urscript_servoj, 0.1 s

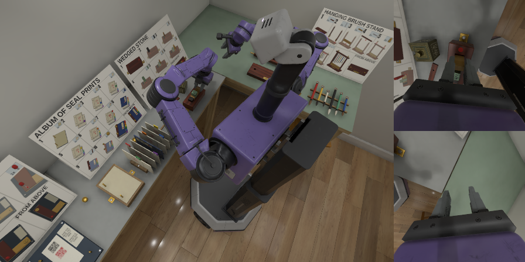R joints 151 85 41 132 47 98 -40, 460 -340 174, 45 -11 -88, 73 -53 44, 44. L joints 109 -7 71 82 78 88 -17, 439 -126 80, 13 3 -99, -96 -24 -14, 24. Torso joints 656. Base. Camera -43 462 949, 31 -39 -87, -72 -69 5
servoj([2.6397, 1.4833, 0.7084, 2.3032, 0.8275, 1.7065, -0.7045]) # right
rq_move(136) # right
servoj([1.8990, -0.1178, 1.2447, 1.4356, 1.3697, 1.5366, -0.2962]) # left
rq_move(190) # left
set_torso([0.656])
set_base([0.000, 0.000, 0.0000])

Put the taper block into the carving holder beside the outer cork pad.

servoj([2.6405, 1.4843, 0.7087, 2.3043, 0.8267, 1.7082, -0.7051]) # right
servoj([1.8400, -0.0973, 1.2530, 1.3765, 1.4257, 1.5460, -0.3866]) # left
rq_move(217) # left
set_base([0.000, 0.000, 0.0002])
